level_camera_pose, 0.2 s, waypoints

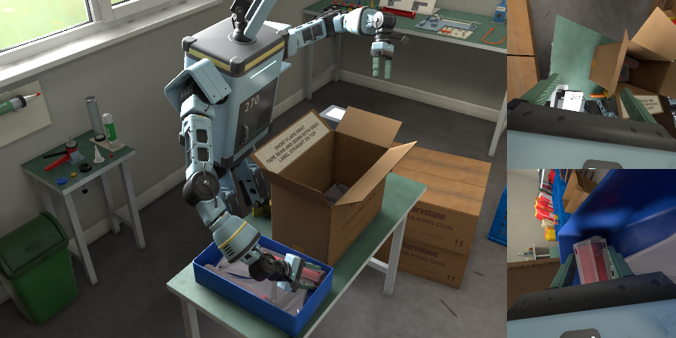R 158 1233 1128, 80 54 27, -31 76 -58, 55. L 485 834 1824, -4 88 -48, -57 -41 -71, 110. Base. Camera 1293, -2 57 82, 100 3 0
R540808532580554527469576442055 L621708706496588452443459429110 B500500500

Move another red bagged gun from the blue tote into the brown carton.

R540809532579555526468575442045
